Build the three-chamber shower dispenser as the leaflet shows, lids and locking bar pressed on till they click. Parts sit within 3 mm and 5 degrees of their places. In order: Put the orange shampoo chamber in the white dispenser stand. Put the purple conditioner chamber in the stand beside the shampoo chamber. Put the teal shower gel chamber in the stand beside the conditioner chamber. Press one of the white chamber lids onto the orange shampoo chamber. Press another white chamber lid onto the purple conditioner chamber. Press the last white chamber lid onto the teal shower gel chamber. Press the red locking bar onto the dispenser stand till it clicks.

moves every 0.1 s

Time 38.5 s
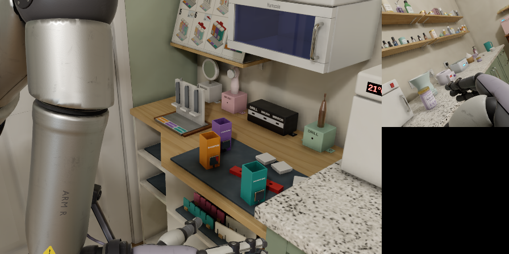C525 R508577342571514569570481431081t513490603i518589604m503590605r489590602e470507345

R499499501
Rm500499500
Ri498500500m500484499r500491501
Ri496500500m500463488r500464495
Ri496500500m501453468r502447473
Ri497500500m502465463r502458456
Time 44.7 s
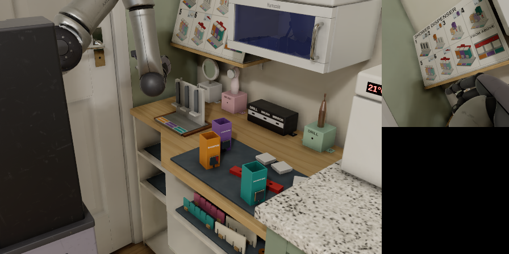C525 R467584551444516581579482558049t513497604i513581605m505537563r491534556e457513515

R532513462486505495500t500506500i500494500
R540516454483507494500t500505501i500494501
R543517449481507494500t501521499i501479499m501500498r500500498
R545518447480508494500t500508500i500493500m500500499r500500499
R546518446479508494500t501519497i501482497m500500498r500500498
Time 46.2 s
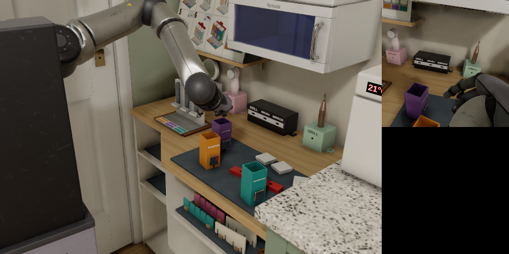C525 R512604498473576559591500542039t512504605i512574605m505537562r491534555e472537516

R502501496498501499500
hold
hold
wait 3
R498499501
R497498501
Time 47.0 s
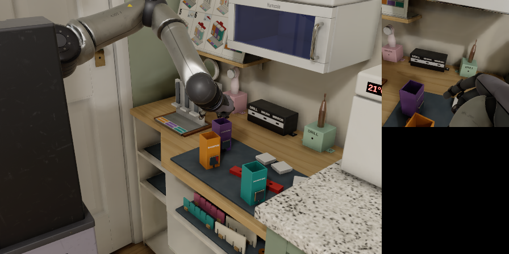C525 R513605497474578557591500542039t512504605i512574605m505537562r491534555e472537516

hold
hold
hold
hold
R498509503
R498519507500499500500
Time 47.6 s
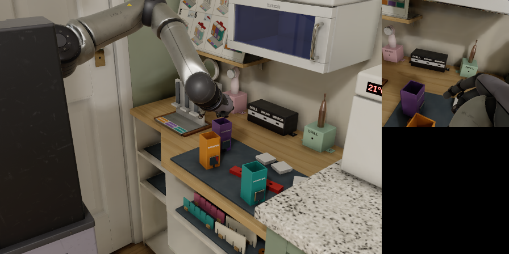C525 R513605497474578557591500542039t512504605i512574605m505537562r491534555e472537516

R498532513
R498539516e507506494
R498539516500499500500e508507493
R498533513
R498521509
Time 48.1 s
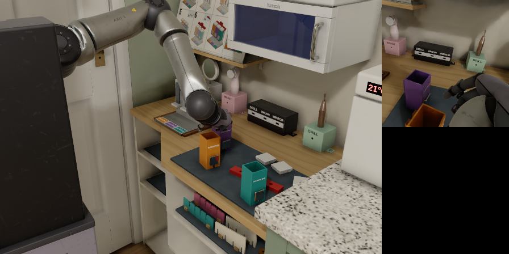C525 R513618502473577557590500543039t512504605i512574605m505537562r491534555e474540514

R498511505
hold
hold
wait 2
R499501501
R499502502
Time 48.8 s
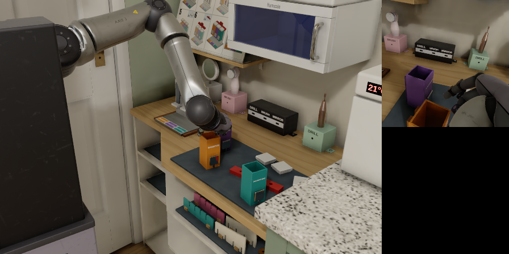C525 R512621504473577557590500543039t512504605i512574605m505537562r491534555e475540513

R499504503
R499506504
R499506504
R499507504
R499507503
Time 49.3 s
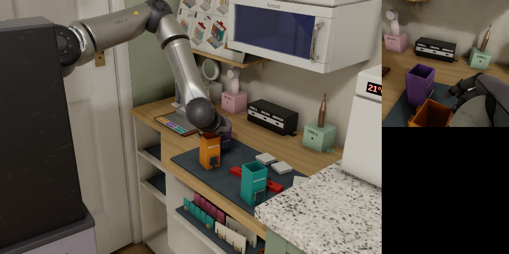C525 R512623505473577557590500543039t512504605i512574605m505537562r491534555e475541513

R498507502
R498507502
R498506502
R498505502
hold
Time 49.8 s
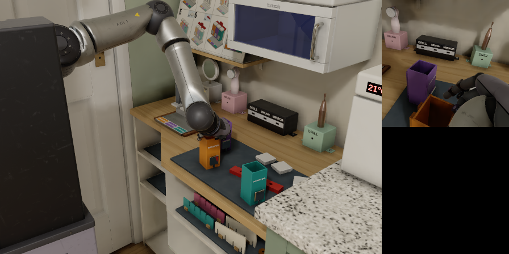C525 R512626506473577557590500543039t512504605i512574605m505537562r491534555e476542512

hold
hold
hold
Rt500504500i500495500
hold
hold
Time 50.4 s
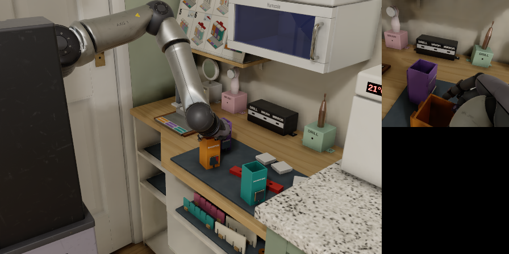C525 R512627506473577557590500543034t512507605i512570605m505537562r491534555e476542512

Rt500503500i500495500
Rt500503500i500495500
Ri500495500
Rt500504500i500495500
Rt500501500i500498500
Rt501507499i501493499m500500498r500500499
Rt501513499i501487498m500500497r500500497
R499495500500501500500t501514498i501486497
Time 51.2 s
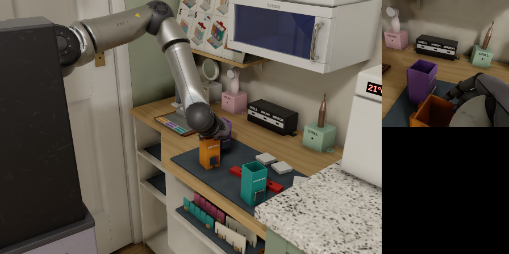C525 R512627506473577557590500543028t512511605i513565605m505537561r491534554e476542512

R499486499500504500500t501516498i502484497m500500497
R497474503500509500500r500500498
R493462510500515500500m500500497r500500498
R487457523500520499500r500500498
R479460537500523499500
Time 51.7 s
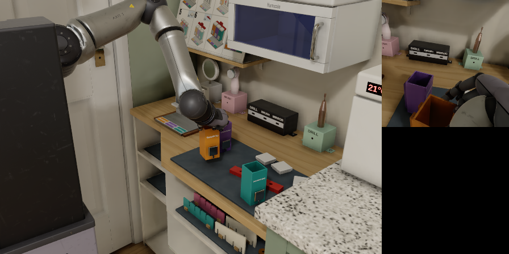C525 R511618508480578560595500531027t512511605i513564605m505537557r491534551e470533516

R473465549500525500500m500500498r500501498e440437514
R470470556501525500500
R468471559500525501500
R468472560500525501500t502516498m500500498r500501498
R467472560500525501500
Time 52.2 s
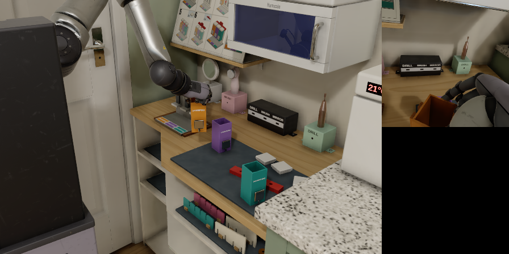C525 R503606529501577563600499498027t512511605i513564605m505537554r491535548e445511521

R467473561500526500500
R466473561500526500500
R466474561500526500500
R465474562500526501500
R465475562500526501500
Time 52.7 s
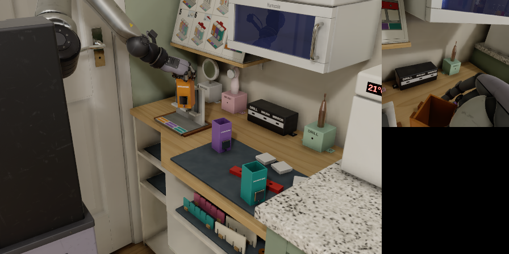C525 R493595552523577559594498465027t512511605i513564605m505537553r491536547e408510524

R465476563501525502500e422559506
R465478563501525502500e443563507
R467481563500524501500e467558510
R472486561500524500500e488554515
R477492556499522500500
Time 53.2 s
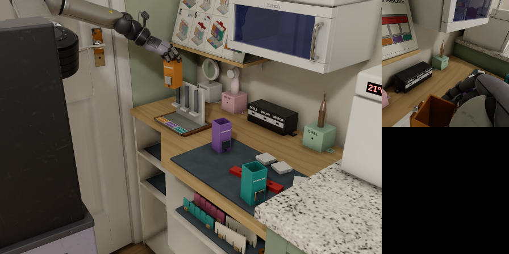C525 R482587577540577549577500437027t512511605i513564605m505537553r491536547e387532528

R483498549500519499500
R488502541500515500500
R492503532500511500500
R495502522500508500500
R497501512
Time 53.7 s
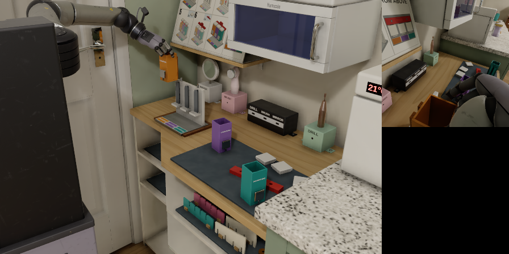C525 R477587593549578539563500422027t512511605i513564605m505537553r491536547e394543534

hold
hold
hold
hold
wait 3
R500498497
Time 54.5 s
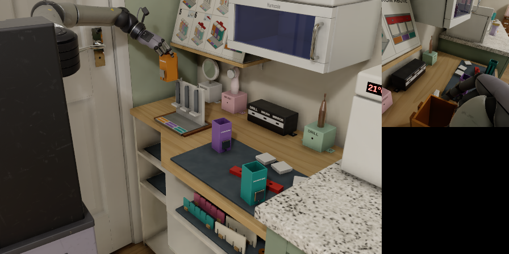C525 R477588594550578538561500421027t512511605i513564605m505537553r491536547e396544535

hold
hold
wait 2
R500499499
R502501500501500500500
R504502501
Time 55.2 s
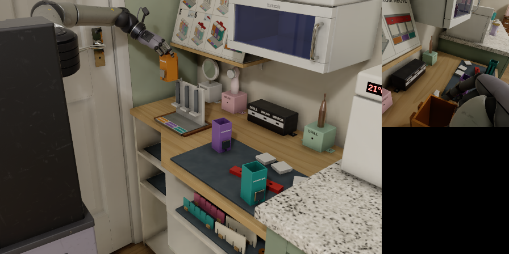C525 R478588594550577539561500421027t512511605i513564605m505537553r491536547e396544535

R505503501502500500500
R506503501
R505504501
R504504501501501501500
R503505501
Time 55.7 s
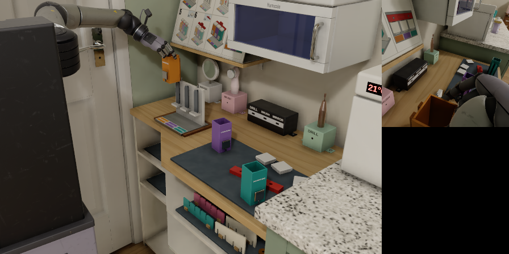C525 R480590595550577540561501421027t512511605i513564605m505537553r491536547e398545536

R502506500t503516497i501485497m500501499
R501506499
R500506499
R499506498
R500507499
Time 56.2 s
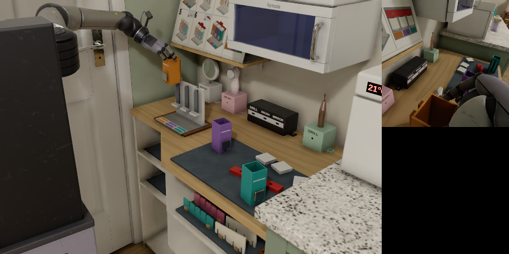C525 R480592595550577540561502420028t515511604i512564605m505538552r491536547e399547537

R500498500t500515498
hold
hold
hold
hold
hold
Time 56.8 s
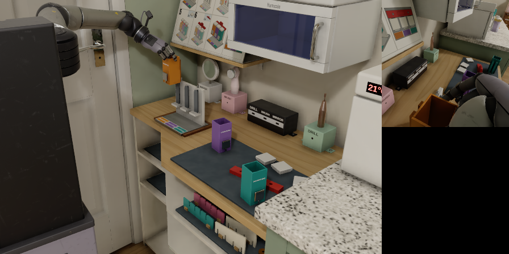C525 R480591595550577540560502420028t514511604i512564605m505538552r491536547e399546537

R500495499t499516498
R500492499
hold
R500494498
R499496498
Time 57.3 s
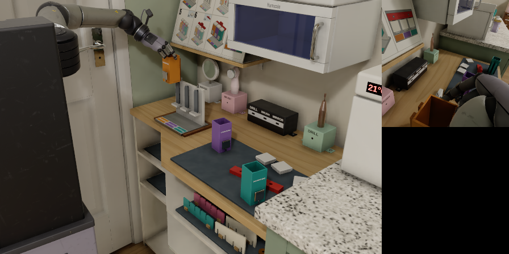C525 R480590595550577540560502420028t512510604i512564605m505538552r491536547e399545536

hold
hold
hold
hold
R500501499500499499500
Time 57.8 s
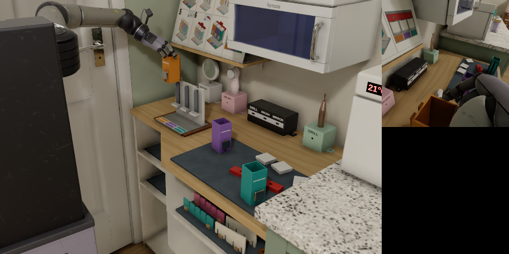C525 R480590595550577540560502420028t512510604i512564605m505538552r491536547e399545536

R500503499
R500505499
R500505499
R500506498
R500506498
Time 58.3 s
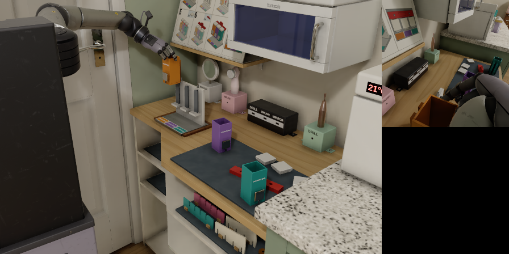C525 R480592595550577540561501421028t512510604i512564605m505538552r491536547e399547536

R499506498
R499505499
R499503499
hold
hold
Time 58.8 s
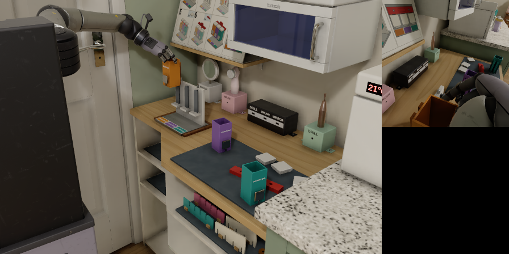C525 R480594595550577540561501421028t512510604i512564605m505538552r491536547e398548537

hold
R500509498
R500519498
R500531498
R500538499
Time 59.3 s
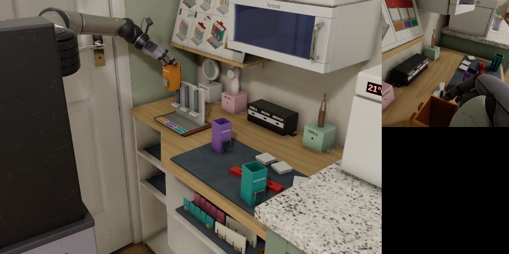C525 R480598595550577540561501421028t512510604i512564605m505538552r491536547e399550537

R500540499
R499539498
R499532498
R499523498
R499513499
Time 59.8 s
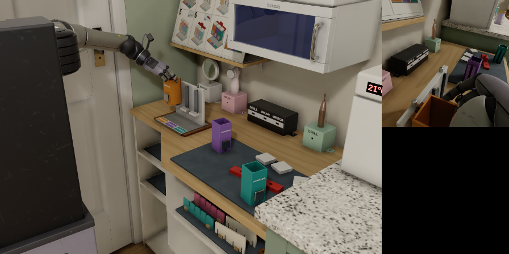C525 R480612595550577540561501421028t512511604i512564605m505538552r491536547e401559537

hold
R500501499
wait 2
Rt501508499i501493499
Rt499500500i500500501
Rt500498500i500501500
Rt500497500i500502500
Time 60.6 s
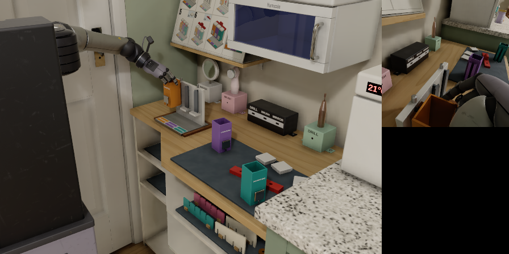C525 R480614595550577540561501421030t512509604i513565606m505538552r491536547e401559537

Rt500497500i500503500
R499499499500500499500t500497500i500504500
Rt500499500i500504500m500499503r500499502
Rt500501500m500499506r500499504
Ri500502500m500498506r500499504
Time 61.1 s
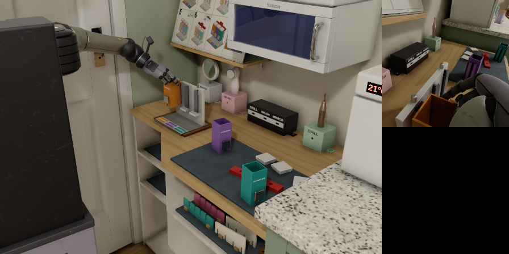C525 R480614595551577540561501421035t512506604i513570605m505537555r491535549e401560537

Rm500500506r500499505
Rm500500504r500499504
Rr500499503
Rm500500502r500500502
hold
hold
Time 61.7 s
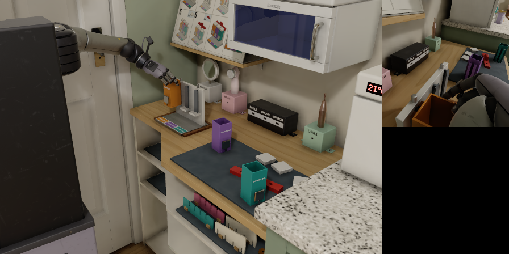C525 R480614595551576540561501421034t512507604i513571605m505536562r492534555e401560537

R500488499t500497500i500504500
R500477499
R501462497498497500500
R502455494496493501500
R506461489493487501500
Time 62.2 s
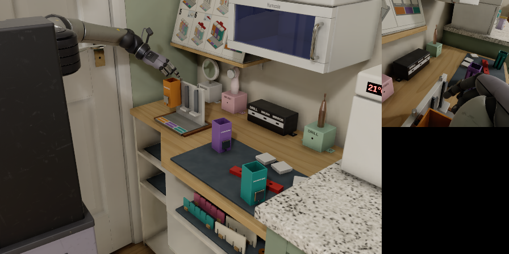C525 R480604595549578540564499423039t512504604i513575605m505536562r492534555e399554537

R509473485491482502500
R512488482489478502500
R512497480488476502500
R513502480487476502500
R513504479487476501500
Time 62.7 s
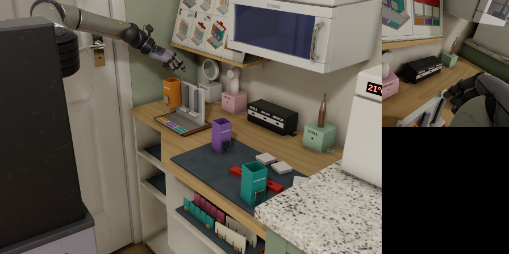C525 R484600588535585540583492445039t512504604i513575605m505536562r492534555e396543535

R513505480487476501500
R513505480487476502500
R513505480488476502500
R513505480487476502500
R513505480487476502500
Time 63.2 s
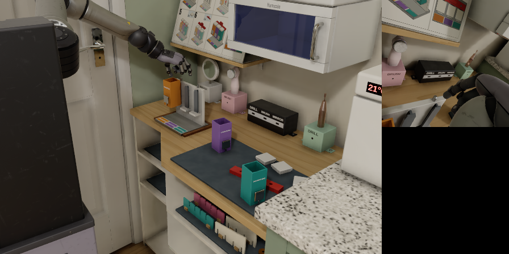C525 R489603581521592534596487476039t512504604i513575605m505536562r492534555e401532534

R513505480487476502500
R513506480487476502500
R513506480488475502500
R512506481488475502500
R511506481488475502500
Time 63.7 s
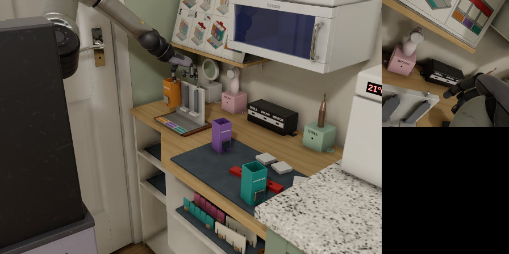C525 R494606573509597522599489510039t512504604i513575605m505536562r492534555e415520531

R511506481488476502500
R512506481487476501500
R512506481488476500500
R512506481488475499500
R512506480489475498500
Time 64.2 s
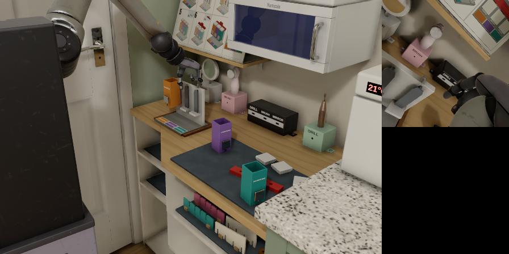C525 R498608566503600508590494542039t512504604i513575605m505536562r492534555e431512526

R511506480490475496500
R511507480491475494500
R511507480492475492500
R511506480494475491500
R510506480495475490500
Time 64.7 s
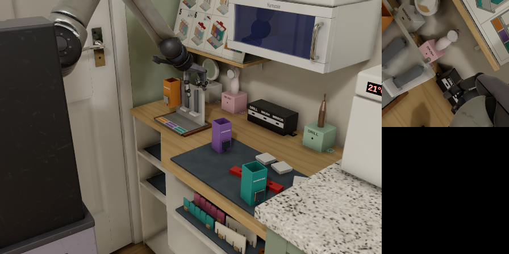C525 R503611558511599499571493570039t512504604i513575605m505536562r492534555e441510521

R510506479496476489500
R509507479497476488500
R509507480497476487500
R509507480497476487500
R509506480497476487500
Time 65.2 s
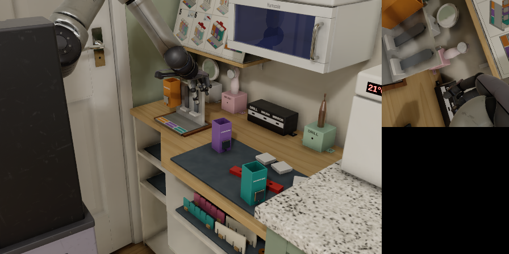C525 R507614551527596500543488589039t512504604i513575605m505536562r492534555e444514523

R510506479497476488500
R510506479497476488500
R510507479497476487500
R510507479498476487500
R510507479498476487500
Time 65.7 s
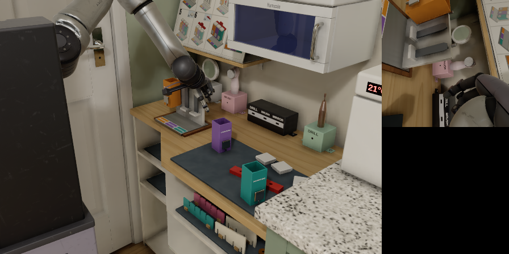C525 R512616543541591507511487599039t512504604i513575605m505536562r492534555e448520526

R510507479498476488500
R510507479497476487500
R510507479497476487500
R511507479497476487500
R510507479497475488500
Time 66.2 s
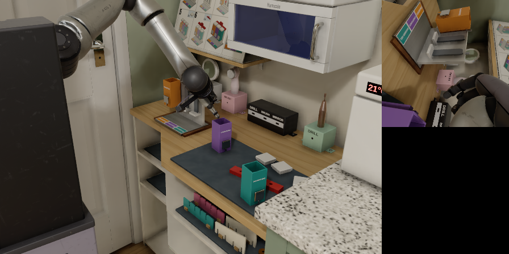C525 R516619536552583519477492597039t512504604i513575605m505536562r492534555e455528526

R511507479497476488500
R510506480497478489500
R508505483498481490500
R505503488499487493500
hold
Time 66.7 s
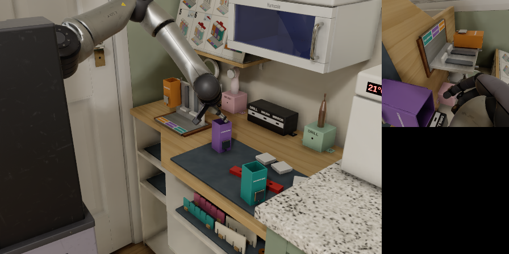C525 R520621529556577530453499588039t512504604i513575605m505536562r492534555e462535524

R501500497500497498500
hold
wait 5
R498500501
hold
hold
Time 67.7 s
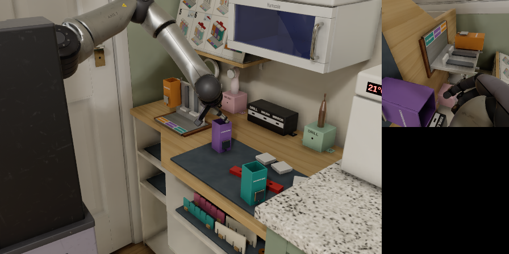C525 R520621529556577531451500587039t512504604i513575605m505536562r492534555e462536524

R499499500
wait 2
R500500500
R500502502
R500504503
R501505503
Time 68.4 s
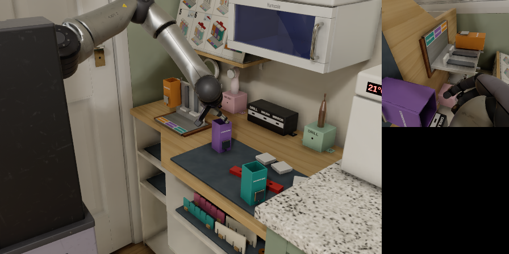C525 R520622530556577531451500587039t512504604i513575605m505536562r492534555e463536524

R501506503
R501507502
R501507502
R501507502
R501506501
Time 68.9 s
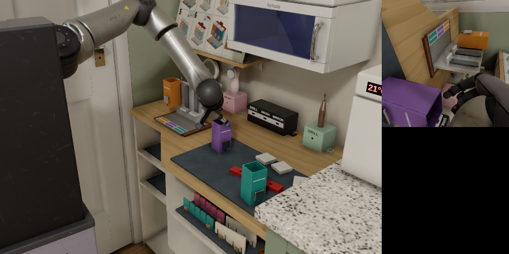C525 R521625531556577531451500587039t512504604i513575605m505536562r492534555e464538523

R501505501
hold
hold
R499500500
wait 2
Rt500506500i500496500
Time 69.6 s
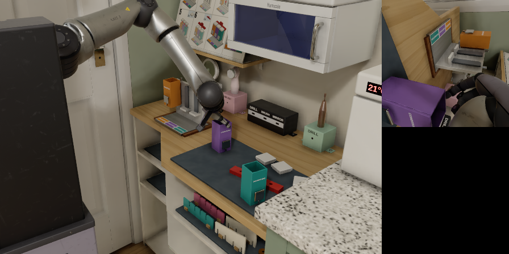C525 R522626531556577531451500587039t512505604i513575605m505536562r492534555e465539523

hold
Rt500506500i500496500
Rt500504500i500496500
Rt500504500i500495500
Ri500495500
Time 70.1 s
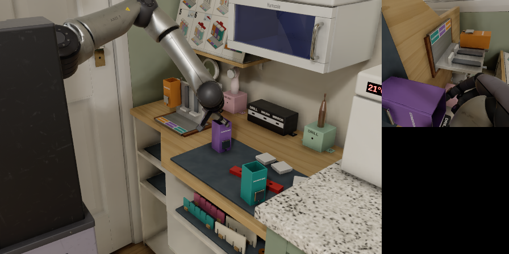C525 R522626531556577531451500587028t512511604i513568606m505536562r492534555e465539523

Rt500499500i500495500
Rt501504500
Rt501511499i501491499m500500498r500500498
Rt501516498i501487498m500500497
R499495500500501500500r500500497
R499485500500504500500t501516497i502485497m500500497
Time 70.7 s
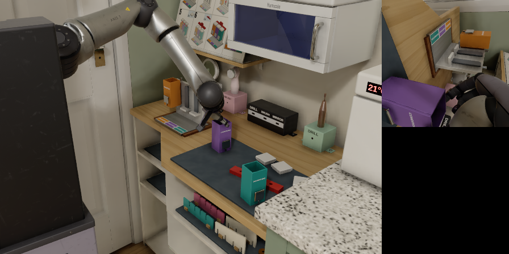C525 R522626531556577531451500587026t512512604i512566605m505536560r492534553e465539523

R497473503500509500500r500500498
R493462507500516500500m500500497r500500498
R488457515500521500500r500500498
R482459522500524500500
R478463528500526499500t501515498m500500497r500501498
